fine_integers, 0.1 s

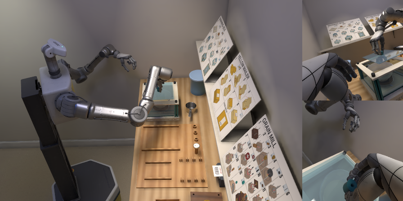R 698 -51 223, -1 5 -100, 11 99 5, 21, tips 15 30 134, 26 68 136, 7 67 135, -11 47 60. L 589 265 236, 19 -52 -83, -81 40 -44, 40, tips 14 -23 134, 26 -79 135, 7 -79 135, -11 -43 71. Base. Camera 139 -1575 1432, 24 74 -63, 93 -35 -6
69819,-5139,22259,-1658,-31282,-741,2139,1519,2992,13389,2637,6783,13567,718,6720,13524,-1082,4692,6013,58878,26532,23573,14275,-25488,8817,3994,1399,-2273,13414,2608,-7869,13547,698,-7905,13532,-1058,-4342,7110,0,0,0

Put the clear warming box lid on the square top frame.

70958,-2758,20652,-1707,-31369,-830,698,1716,4679,12893,2444,5787,13268,676,5933,13218,-1081,4699,6013,58856,26551,23585,14265,-25487,8836,4005,1414,-2337,13425,2609,-7866,13545,693,-7880,13514,-1061,-4350,7080,1,4,1
